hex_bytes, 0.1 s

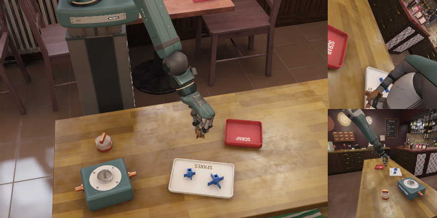R 82 899 901, -8 99 -8, 73 1 -69, 2, tips 16 33 123, 16 56 125, 6 44 63. Camera 1813, -3 66 75, 100 4 0

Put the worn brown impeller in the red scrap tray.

91D8727F77F77E7790FFF800800800800800800800800800
